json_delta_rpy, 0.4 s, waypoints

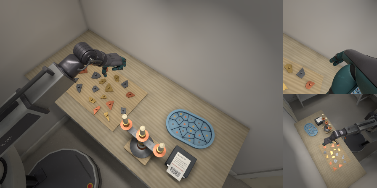R 746 31 297, 0 0 -100, 100 -4 0, 93, tips 15 -8 122, 24 102 119, 6 104 123, -9 31 78, -19 32 70. Base. Camera 500 -448 971, 33 36 -87, 75 -66 1

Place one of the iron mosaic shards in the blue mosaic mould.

{"arm": {"position": {"x": 11.2, "y": 81.3, "z": -15.9}, "rotation": {"roll": 0.0, "pitch": 0.0, "yaw": -12.2}, "grip": 0.71, "thumb": {"thumb_x": 0.0, "thumb_y": 16.7, "thumb_z": 0.0}, "index": {"index_x": 0.0, "index_y": -14.1, "index_z": 3.6}, "middle": {"middle_x": 0.0, "middle_y": -17.3, "middle_z": 0.0}, "ring": {"ring_x": -0.1, "ring_y": -0.1, "ring_z": -0.4}, "little": {"little_x": 0.7, "little_y": 0.2, "little_z": 0.1}}}
